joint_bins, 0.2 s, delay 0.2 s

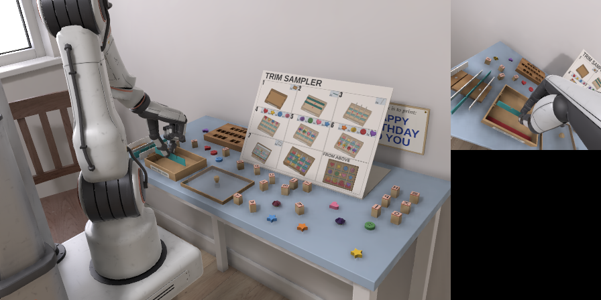R joints -51 -2 132 -64 48 83, 422 287 65, -1 -1 -100, 99 -13 0, 0, tips 22 57 176, 23 75 178, 9 64 89, -14 62 80, -32 60 72. Torso joints 418. Base. Camera -289 -693 623, 63 64 -43, 68 -73 -8

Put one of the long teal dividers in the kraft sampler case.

128 128 128 128 128 128 1 128 128 128 128 128 128 128 128 128 128 128 128 128 128 128 128 128 128 128
